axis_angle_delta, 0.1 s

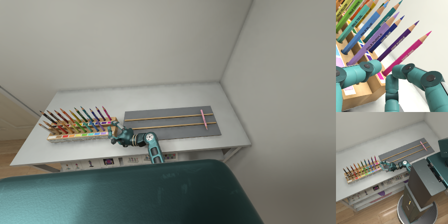R -237 486 109, -71 70 6, 69 68 25, 12, tips 0 -25 152, 8 5 152, -8 4 152. Base. Head 85 52. Camera 37 74 717, 5 61 -79, 100 -9 0

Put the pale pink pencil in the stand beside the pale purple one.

position: 4.7 2.1 -0.2; rotation: 0.74 -0.67 0.07 18.7; gripper: 1.1; thumb: 0.0 -0.1 0.0; index: -0.1 0.0 0.0; middle: 0.1 0.0 0.0
base: 0.0 0.0 0.0
head: -0.1 0.0
